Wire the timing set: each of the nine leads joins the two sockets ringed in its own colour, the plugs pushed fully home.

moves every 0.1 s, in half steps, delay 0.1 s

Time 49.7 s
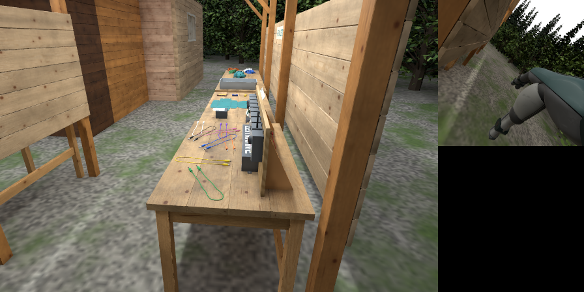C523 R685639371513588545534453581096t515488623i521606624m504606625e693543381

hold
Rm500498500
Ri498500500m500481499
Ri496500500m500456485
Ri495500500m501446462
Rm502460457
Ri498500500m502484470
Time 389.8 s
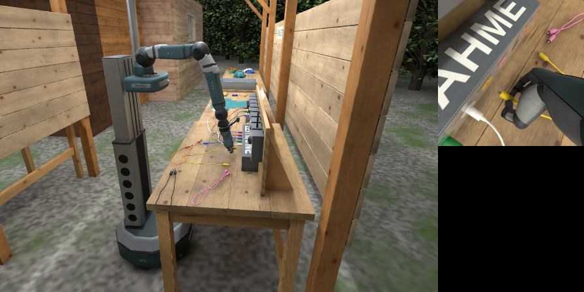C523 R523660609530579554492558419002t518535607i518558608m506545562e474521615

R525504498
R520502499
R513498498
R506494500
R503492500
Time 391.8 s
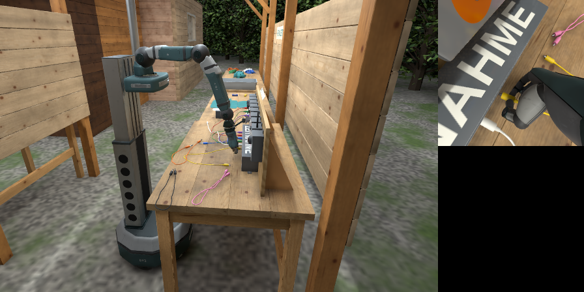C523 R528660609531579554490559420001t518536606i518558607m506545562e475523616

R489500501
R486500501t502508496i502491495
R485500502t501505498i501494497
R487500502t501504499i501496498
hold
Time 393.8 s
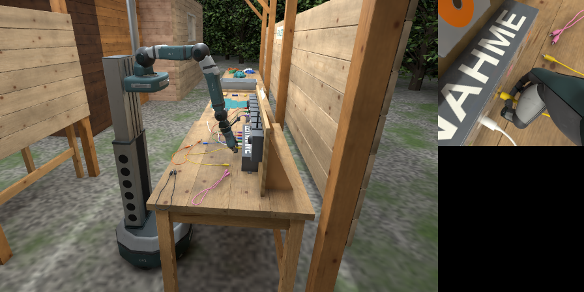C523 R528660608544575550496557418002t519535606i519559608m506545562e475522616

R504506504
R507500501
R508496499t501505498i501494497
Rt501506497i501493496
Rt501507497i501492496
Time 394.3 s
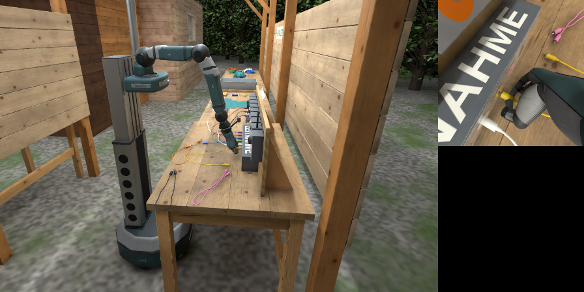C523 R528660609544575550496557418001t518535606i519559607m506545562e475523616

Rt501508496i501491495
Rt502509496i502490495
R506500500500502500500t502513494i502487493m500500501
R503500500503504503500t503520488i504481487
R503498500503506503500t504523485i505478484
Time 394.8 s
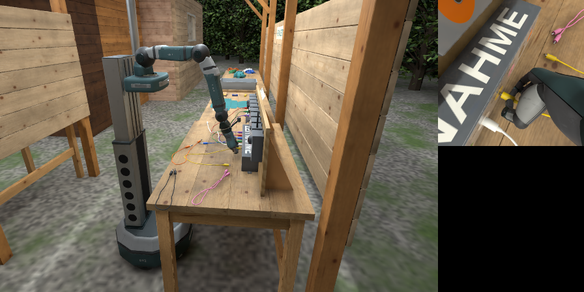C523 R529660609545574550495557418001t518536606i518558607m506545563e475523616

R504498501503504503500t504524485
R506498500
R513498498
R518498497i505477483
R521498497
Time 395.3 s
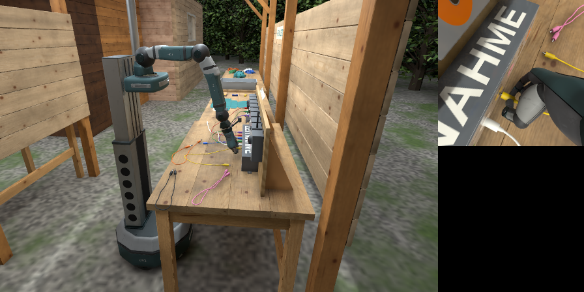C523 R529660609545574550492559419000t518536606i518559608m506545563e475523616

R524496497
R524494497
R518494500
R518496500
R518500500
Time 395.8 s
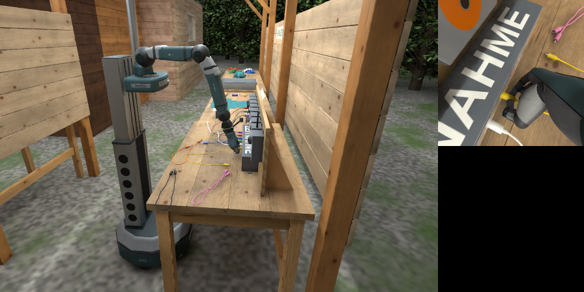C523 R531660609545574550491559420000t517537606i518559608m506545563e475523616

R518500497t504523484m500500499
R518500495
R518498495
R518498497
hold
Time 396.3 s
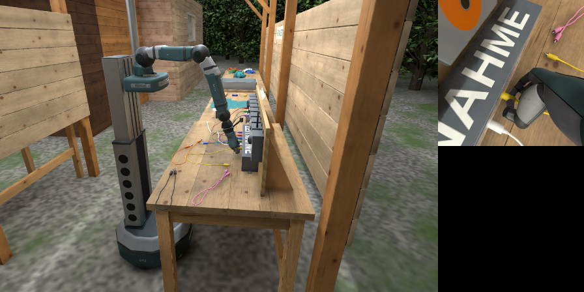C523 R531660609545574550491559420000t516537606i518559608m506545562e475523616

hold
R513498498t504520487i504480486
R508500499t504517489i504482488
R503500500t503515491i503484490
R500500500t502511494i502488493
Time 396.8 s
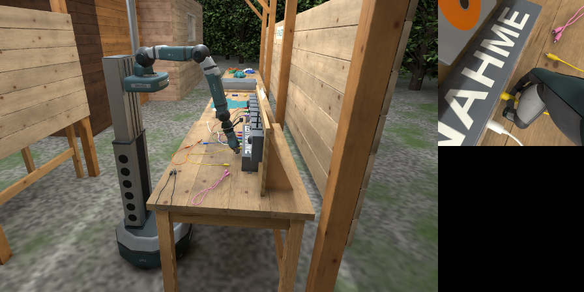C523 R531660609545574550492559419000t517537606i519559608m506545562e475523616

R500500500t500504498i500496498
Rt499499500i500501500
Rt500497501i500503500
Rt500495501i500505500
Rt501494501i500505499m500499505
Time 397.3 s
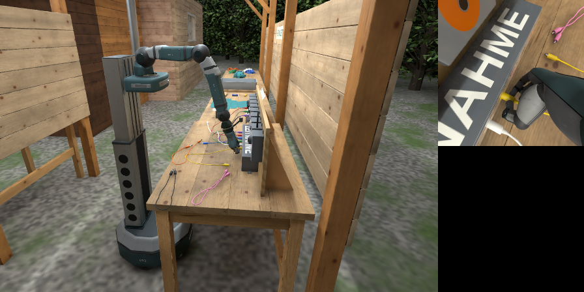C523 R531660609545574550492559419007t517532607i518563608m506545562e475523616

R499500501t501496500m500499506
Ri500501500m500500506
Rm500500506
Rm500500506
hold
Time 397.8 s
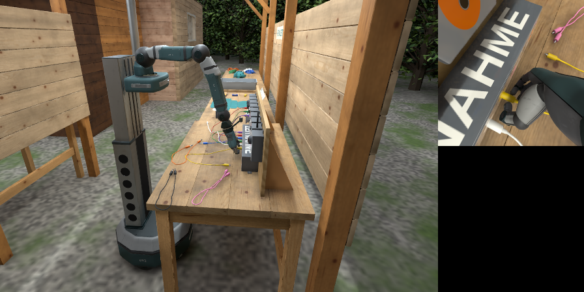C523 R531660609545574550492559419010t517529607i518565608m506544573e475523616

hold
R480490496500502500500
R460480491500504500500t500499500i499501500
R442472494500506500500
R433466500
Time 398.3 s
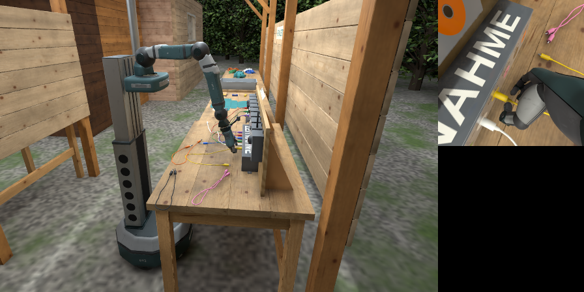C523 R522655608546574548490559420011t517528607i517566608m506544574e474517615

R438446504
R449426506500502500500
R459412504
R464412498499502499500t500499500i500501500
R461432471491496492500
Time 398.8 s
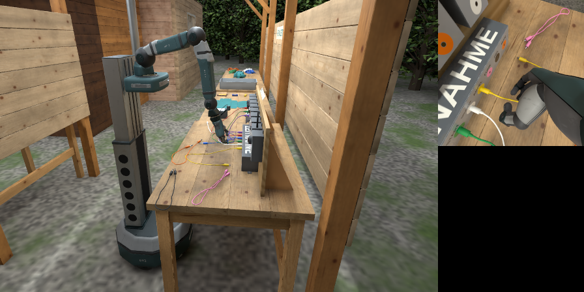C523 R510636607548574547490558419012t518528607i517566608m506544574e468497614

R457460440481490483500
R457488413469486475500
R457508398460486473500
R455520388453486474500
R455526388446486479500
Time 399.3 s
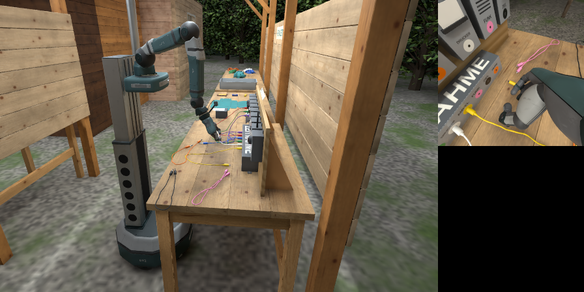C523 R500634586558575532508534406013t518527607i517567608m506544574e462499599

R462538392445488483500
R475552405452492487500
R496574441470494492500
R518588473486496498500
R524584492496496499500
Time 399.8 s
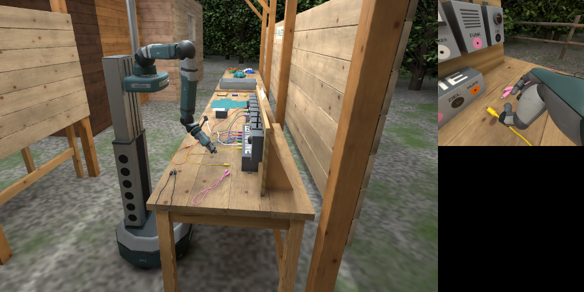C523 R497649567563577512518501402013t518527607i517567608m506544574e459523586

R520564496
R511536497
R504514498
hold
hold
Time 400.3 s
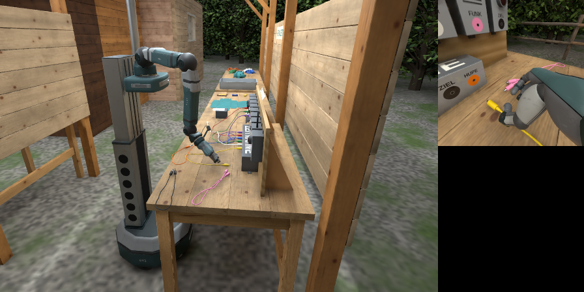C523 R500658566563576512519500402013t518527607i517567608m506544574e460532587

R520514504500496500500
R542530510500492500500
R553538515500490500500
R549538514500492500500
R532536509500494500500
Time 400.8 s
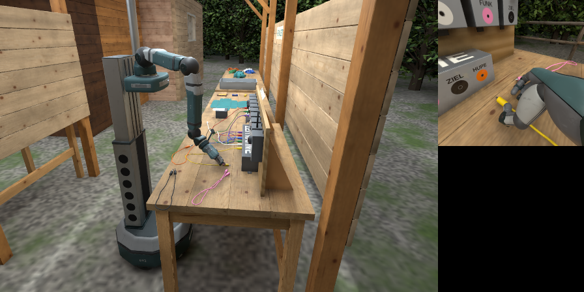C523 R510666569562576516525500403013t518527607i517567608m506544574e462539591

R512530505
R501520501
hold
hold
Rt499505500i500495500
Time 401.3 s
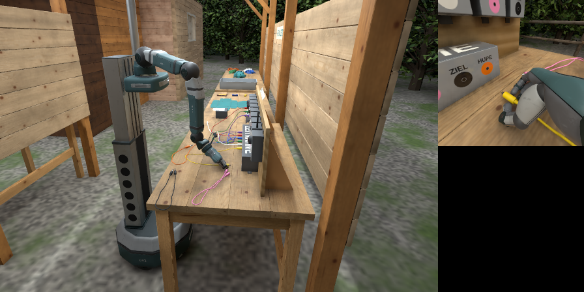C523 R511669570562576517526500403013t518527606i518567607m506544574e462543592

hold
hold
Ri501495500
hold
Rt499502500i500496500
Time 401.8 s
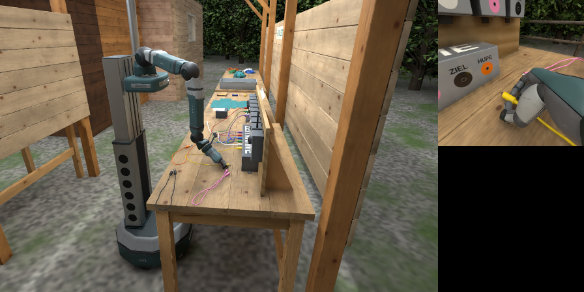C523 R511669570562576517526500403005t518532606i519560608m506544574e462543592

Rt500499500i499500500
Rt500501499i500498499m500500499
Rt500503498i501496498m500500497
Rt500504498
Rt500505498i501495498m500500497
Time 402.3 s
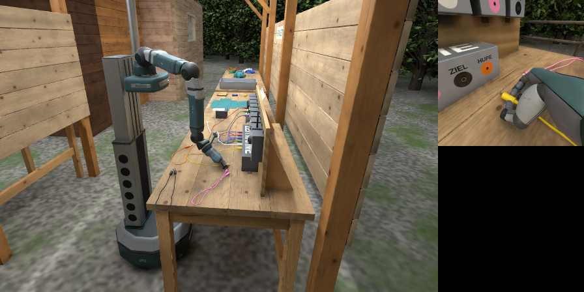C523 R511669570562576517526500403003t518533605i519559607m506544571e462543592

Rm500500497
Ri501495498m500500497
Rm500500497
hold
R499496501t500505498i500493497m500500497
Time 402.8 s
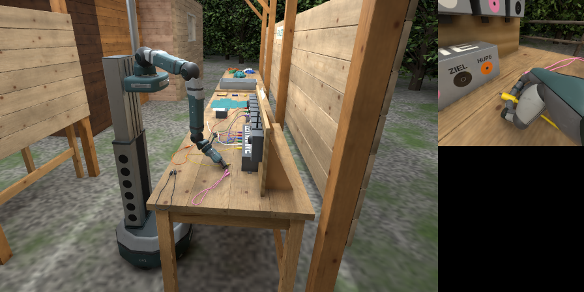C523 R511669570562576516526500403002t518534605i519559607m506544567e462543592

R490474502t501508497i501490495m500500497
R482448503500502500500t501507497m500500497
R473426503t501504499i501494498m500501498
R470414503501504501500t501505498i501494497
R469408502501504501500t501506498i502492496
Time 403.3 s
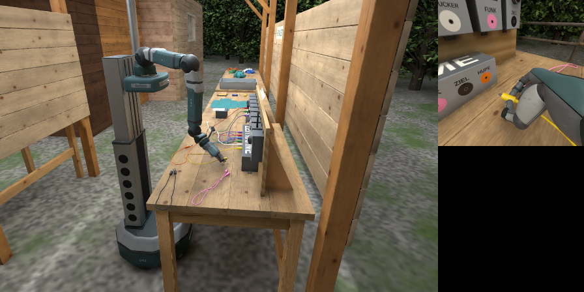C523 R506655570562577516524500403002t518534606i518558608m507545563e462529590

R471408506500504500500t501507497i502491495
R475410516504504498500t501509496i502490494
R483418531510504498500
R504438562521504497500t502511496i502488494
R523462595532504497500
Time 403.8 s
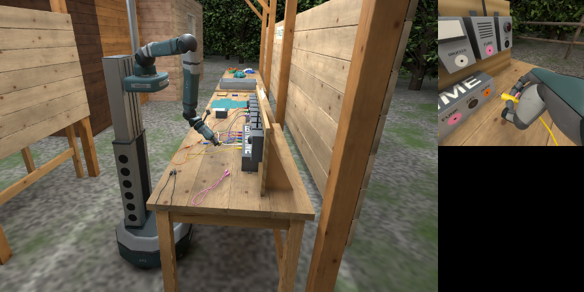C523 R501634576564575519520507402002t517535605i520558608m506545563e461507593

R537476615538504499500t502509496i501490494
R540480621541504502500t502508496i499491494m500500499
R541482622540504503500t502509496i499490494
R541482622539504505500t503510495i500489493
R541482622536506508500t503511495
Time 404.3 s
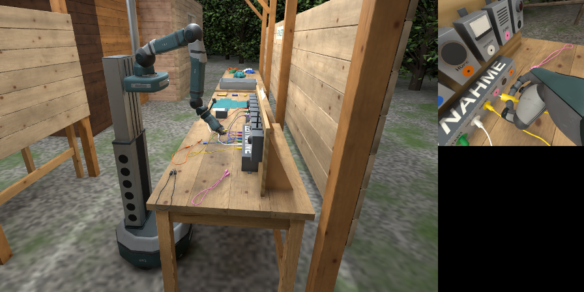C523 R510628607564565540516540410002t517534606i520557608m507545562e467497613

R540480624535506512500
R541480625533508514500
R541480625531508514500
R540482618526508515500
R540484608522510517500
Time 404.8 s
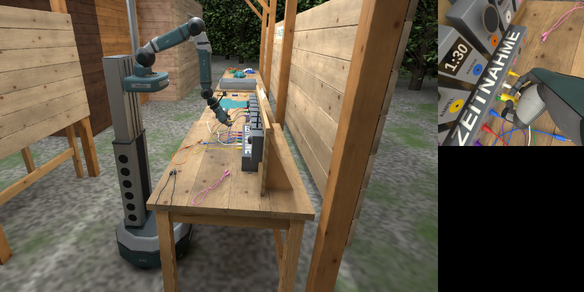C523 R521623640560559553502566425002t517534606i520557608m507545562e468489634

R549496578516508512500
R555510546507504507500
R556520518
R551520503t503507497i501492495
R530514497500500500500t503504499i500494497
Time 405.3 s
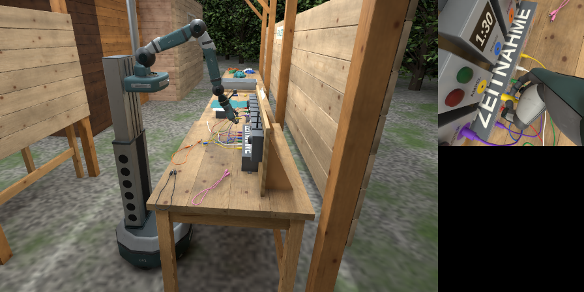C523 R534626649559559555496570429002t518534606i520557608m507545562e470493642

R510506498t502504499
hold
hold
R514502496499498501500
R527504497497496503500
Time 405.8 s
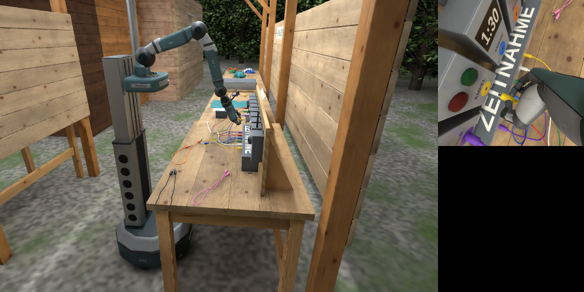C523 R536627648558560555497570428003t519533607i519557608m507545562e471494641

R532504497496494504500
R530504497
R525502496497498503500
R518500497
R510496498
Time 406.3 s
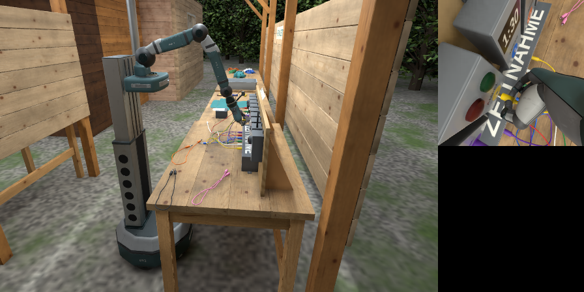C523 R542627648555562556497568427003t519533607i519557608m507545562e472497641

R503494500
R503492497t501506497i501494496
R502494494t501508497i501493495
R502500494t502509496i502492494
R503504497t502510496i502491494
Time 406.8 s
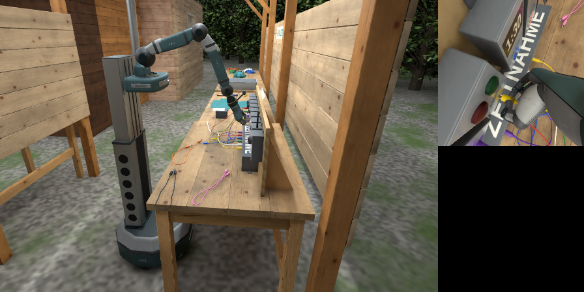C523 R543627647555562555496568427002t519534606i519557608m507545562e472497640

R503504503t501506498i501493496
R504502504t501505498i500494496
R506500502t501506498i501493496
R510498501t502508497i502492496
Rt502509496i502491495
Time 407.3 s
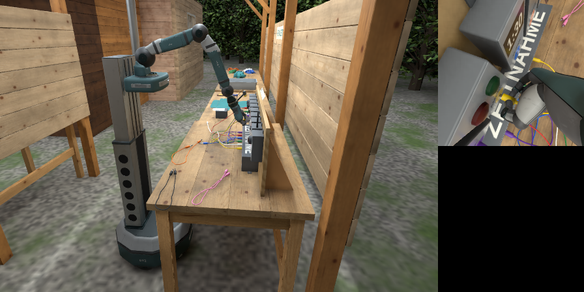C523 R543627647555562555496568427002t518534606i519557608m507545562e472497640

Rt502510496i502490494
Rt502511495i502488493
hold
Rt502513494i502486491m500500501
R506496502501502501500t503521488i503479484
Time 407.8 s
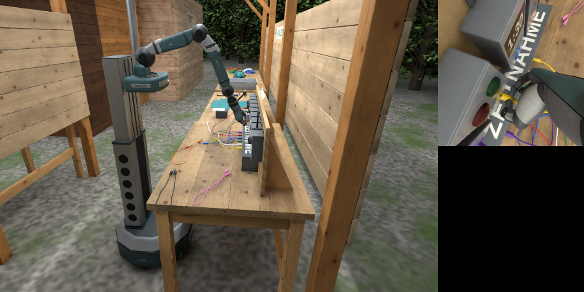C523 R544627647555562555496568427002t519534606i520558608m507545562e472497640

R506494502502504504500t504524485i504477481
Ri505476481
R507496501
R513498501
R517496499
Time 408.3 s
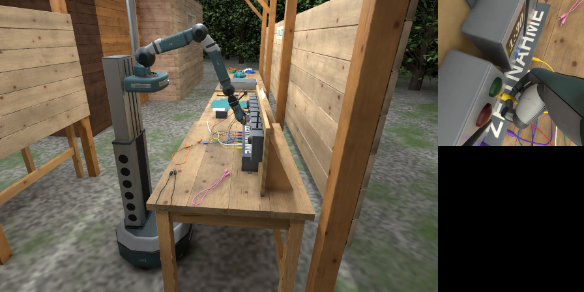C523 R544626647555563555493569428001t518535606i518558608m506545563e472497641

R521494500
R523494501
R520492502
R520490502
R521492503500500497500t503524483i506476482
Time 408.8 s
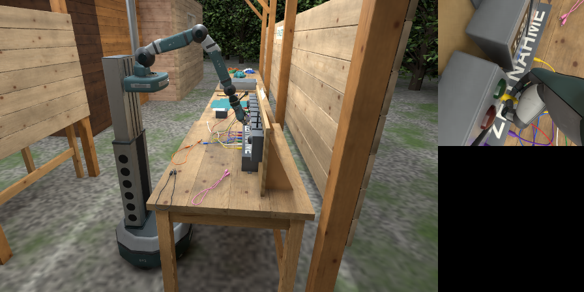C523 R545626647555563555492569428001t517536606i518558609m506545563e472498641

R521496503
R520496502
R518496497
hold
R518494500
hold
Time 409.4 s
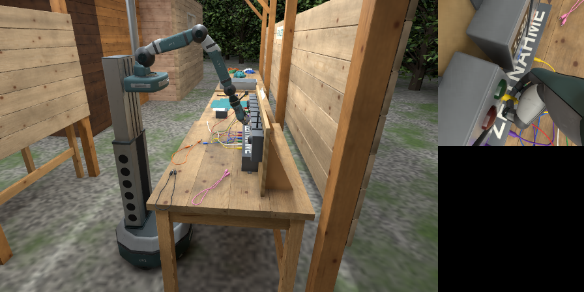C523 R545626647555563555493569428001t517536606i518558609m506545563e473498640

hold
R514496502t504520486i505478484m500500499
R510496501t503517489i504481487
R503498500t503515491i504482489
R500498500t502511493i503487492
R500498500t501504498i501495498
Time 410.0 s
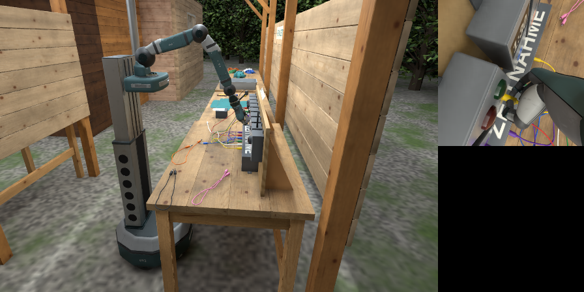C523 R545626647555563555493569428001t517536606i518558609m507545562e472498640

R500498500500500500500t500499500i500501500
Rt500497501i500503500
Rt500495501i500505500
Rt500493500i499506499m500499505
Rt500497500m500498507
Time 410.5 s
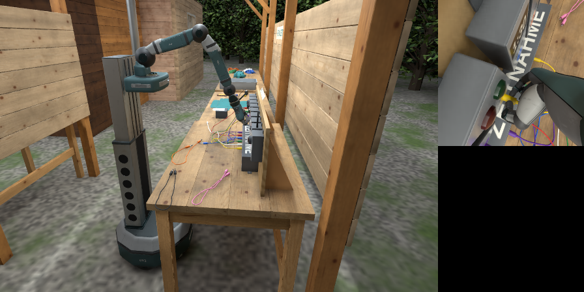C523 R545626647556563555493569428009t517530607i518564609m507545563e472497640

Rt501499499i500501499m500498508
Rt501501500m500500506
Rm500501505
hold
hold
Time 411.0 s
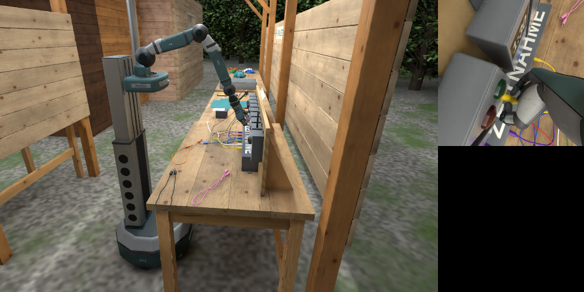C523 R545626647555563555493569428010t517530607i518565608m507544574e472497641

R481492494
R458484490500502500500t500498500i500501500
R440476492
R433474491497496500500
R437484457487480497500
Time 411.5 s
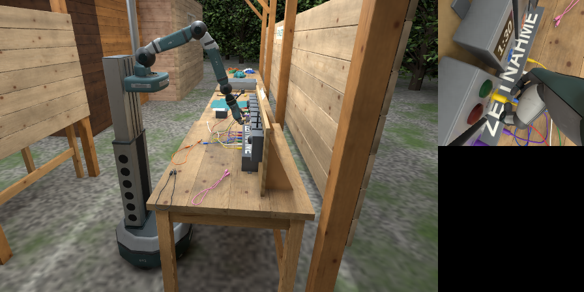C523 R536623646556563554493569428012t517528607i518566608m507544574e469490639

R445496417473464495500
R458504388463452494500
R463508379459448495500
R464512377454448497500
R464512377453448499500
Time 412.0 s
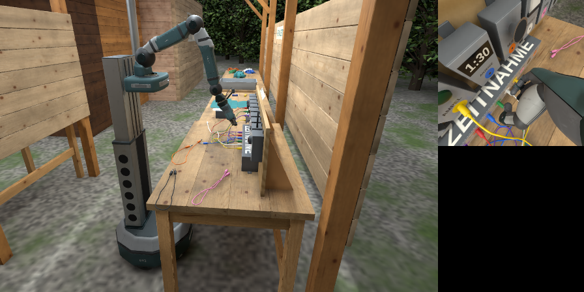C523 R523623622539576552524546415012t517528607i518566608m507544574e466488623

R466512376452448503500
R464510375449448506500
R464510377448446507500
R465512380447448512500
R463512379447448514500
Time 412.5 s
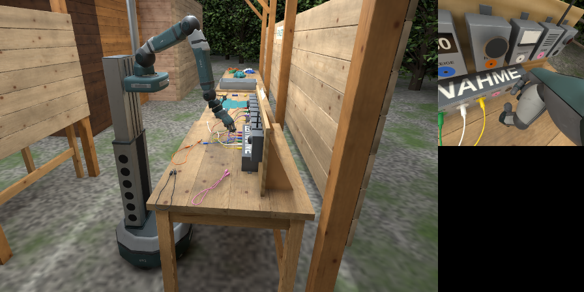C523 R513627588514596524566509425012t517528607i518566608m507544574e461490606

R463514379444448517500
R463514379445446520500
R463514382445448523500
R463518382443448525500
R467526390448452526500
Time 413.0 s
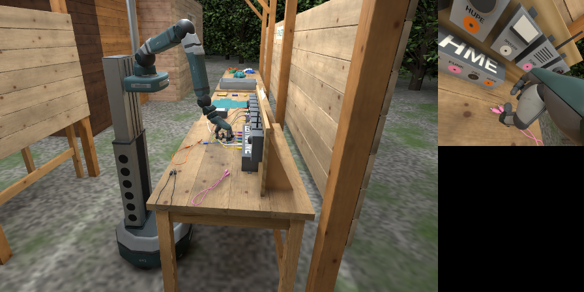C523 R504631556495597478593496463012t517528607i518566608m507544574e456496592

R487552421461464519500
R509578454478478513500
R526594480490488505500
R531594493
R528580498
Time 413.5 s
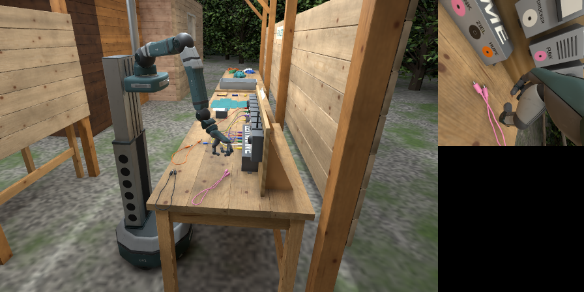C523 R506649543492591458598501482012t517528607i518566608m507544574e458517586

R523562501500498500500
R513534503
hold
R503500503
hold
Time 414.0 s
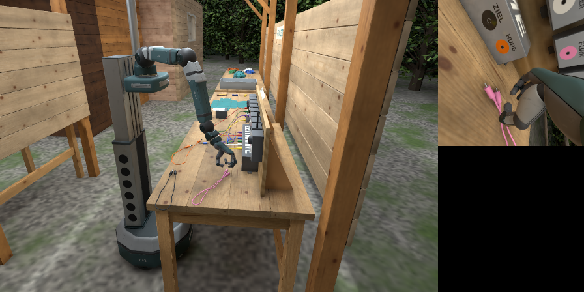C523 R508658543492591459599501483012t517528607i518566608m507544574e459526586

R500504503t500501500i500499500
R498518509500500500500t500503499i500497499m500500499
R495534517500498500500t500501500i500499500m500500501
R496542520t500502499i500498499m500499500
R497538516500498500500t500500501i500501500m500500501
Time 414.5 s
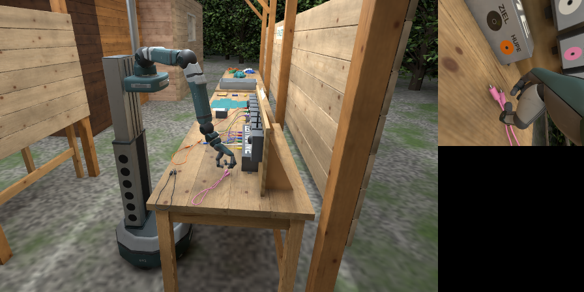C523 R508662545493591459599501484009t517529606i518564608m507544574e460531587

R498532509t500500501i500501500
R499526504
R501516501t500500499
Rt500500499i500499500
hold
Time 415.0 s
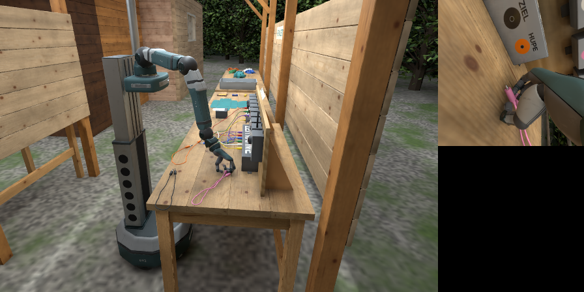C523 R508669547493591459599500484009t517530606i518564607m507544575e460536587

Rt500505500i500496501
hold
Ri500496500
R497502500500500500500i500495500
Rt500497500i500499500
